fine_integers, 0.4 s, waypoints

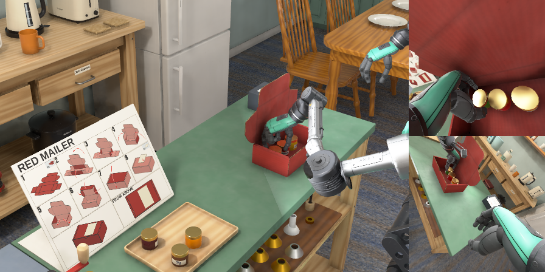R 384 -358 1016, -1 0 -100, 86 50 0, 31, tips 15 24 125, 21 70 125, 4 70 125, -12 70 121, -27 72 109. L 562 40 875, 0 0 -100, -93 -36 0, 32, tips 16 -15 124, 15 -79 125, 6 -45 63, -10 -43 56, -22 -42 51. Base. Camera -76 1454 1805, 47 -72 -50, -83 -55 1
38403,-35848,101596,-15633,-27181,20,3123,1536,2358,12473,2110,6966,12534,354,6996,12497,-1198,7018,12127,-2703,7230,10920,56161,4043,87502,25890,-17783,-33,3190,1585,-1510,12438,1474,-7891,12518,634,-4509,6291,-998,-4269,5553,-2196,-4157,5074,0,0,0

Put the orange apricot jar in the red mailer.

38388,-35845,101587,-15635,-27181,17,3100,1526,2369,12473,2108,6971,12532,356,7001,12493,-1195,6966,12124,-2712,7216,10912,54587,4883,92692,25878,-17783,-41,3145,1595,-1548,12435,1474,-7817,12517,634,-4409,6891,-998,-4169,5953,-2196,-4057,5474,-1,-4,-2
